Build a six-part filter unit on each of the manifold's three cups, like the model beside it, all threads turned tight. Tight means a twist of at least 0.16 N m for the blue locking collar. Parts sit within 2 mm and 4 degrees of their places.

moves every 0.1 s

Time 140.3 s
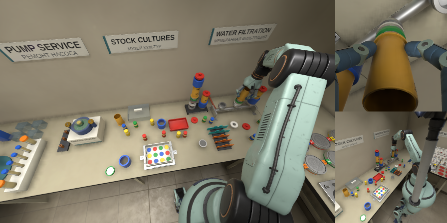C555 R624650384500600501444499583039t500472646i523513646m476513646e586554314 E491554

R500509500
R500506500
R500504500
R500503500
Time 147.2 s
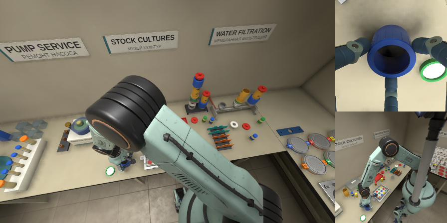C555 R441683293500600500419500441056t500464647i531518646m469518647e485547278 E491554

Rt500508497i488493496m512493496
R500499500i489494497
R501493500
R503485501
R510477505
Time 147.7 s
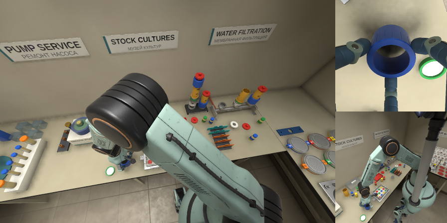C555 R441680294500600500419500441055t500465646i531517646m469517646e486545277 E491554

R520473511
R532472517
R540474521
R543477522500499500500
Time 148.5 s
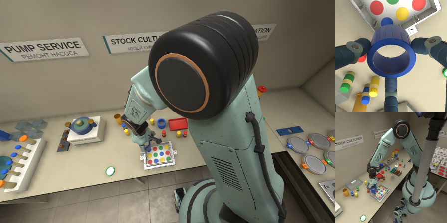C555 R474660310499600500421499439055t500464646i531517646m470517646e513525281 E491554

R546482524500498499500
R545483524
R545483524500499499500
R546483524500498499500
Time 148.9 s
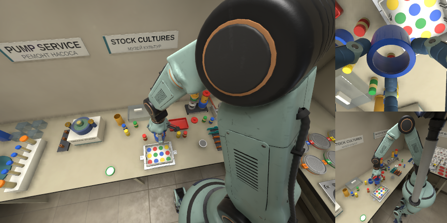C555 R494652320499600500422499438055t500464646i531517646m470517646e527520280 E491554

R547483525501498499500
R547484525501498499500
R546484524500498499500
R545483524500498499500
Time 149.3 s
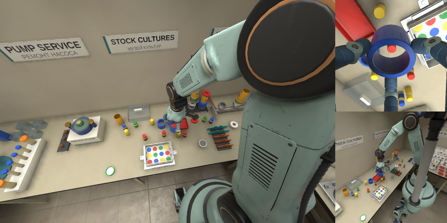C555 R514645330499600500424499435055t500464646i531517646m470517646e538517279 E491554

R545483524500498499500
R546484525501498499500
R546484525501498499500
R546483525500498499500
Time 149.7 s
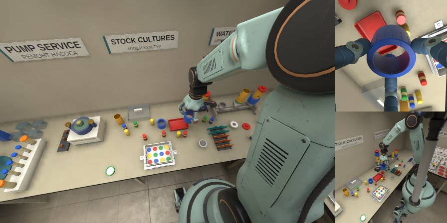C555 R534638340499600500426500433055t500464646i531517646m470517646e545515279 E491554

R546483524500498499500
R546484524501498499500
R546484524501498499500
R545484524500498499500
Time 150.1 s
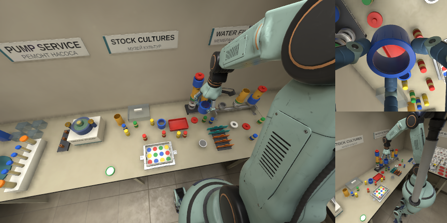C555 R554630351500600500428500431055t500464646i531517646m470517646e552516281 E491554

R545484525500498500500
R546484525
R547483524500498499500
R546484524
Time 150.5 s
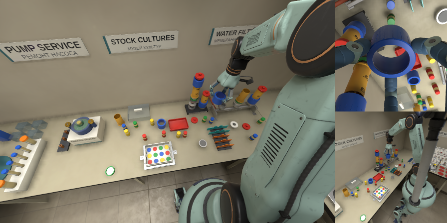C555 R574623361499600500430499429055t500465646i531517646m470517646e558519287 E491554

R546485524501499499500
R547485524501499499500
R546486524500498499500
R547488524
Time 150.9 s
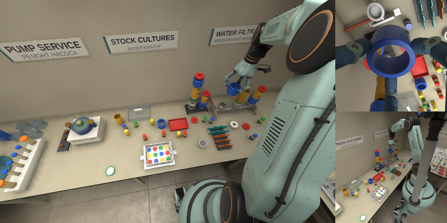C555 R592617370500600500431500427055t500465646i531517646m470517646e567526295 E491554

R546490524500499500500
R545493523
R542497522501499499500
R533504517
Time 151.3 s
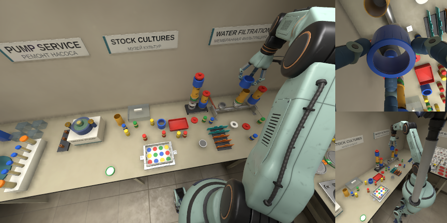C555 R612613380499600499432499426055t500465646i531517646m470517646e577537304 E491554

R524509512
R513510507
R505508503i489496497
R501505501
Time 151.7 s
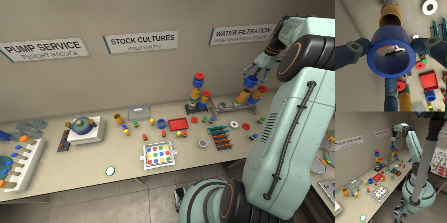C555 R621617384500600500433500426055t500465646i531517646m470517646e582543308 E491554

hold
hold
hold
R504506499500500501500
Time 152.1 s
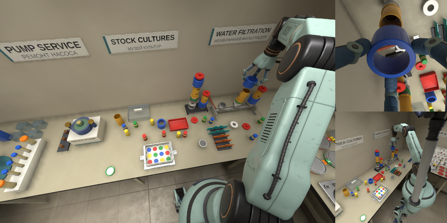C555 R621618385500600500433500426055t500465646i530518646m469517646e582543308 E491554

R508512499499500501500
R509519499
R506523499
R503525499
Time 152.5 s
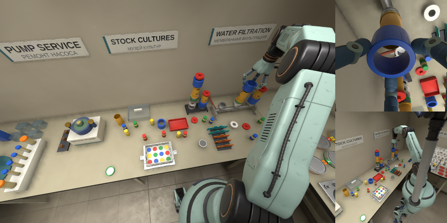C555 R624625384499600499433499426055t500465646i530518646m469517646e584546310 E491554

R501525500
R500522500
R500518500
R500513500
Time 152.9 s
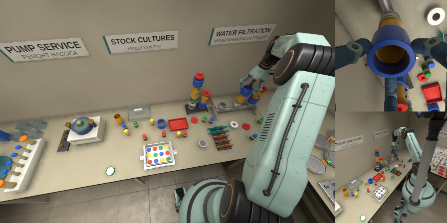C555 R624635384499600499433499426055t500465646i530518646m469517646e585549311 E491554

R500508500
R500504500
Ri489494497m511495497
hold
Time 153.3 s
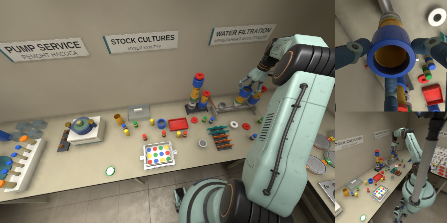C555 R624637384499600499433499426055t500465646i530518646m469517646e585549312 E491554

hold
R500502500
R500504500
R500505500
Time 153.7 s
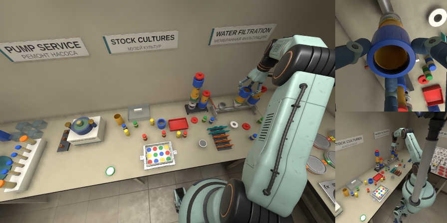C555 R624638384499600499433499426055t500465646i531518646m470518646e585550312 E491554

R500505500
R500506500
R500507500
R500509500
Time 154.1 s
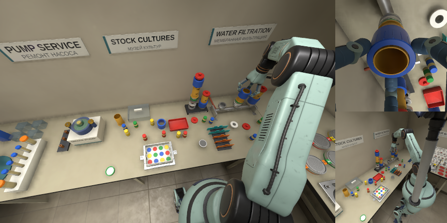C555 R624640384499600499433499426055t500465646i531518646m470518646e586551312 E491554

R500511500
R500516499
R500520499
R500519500
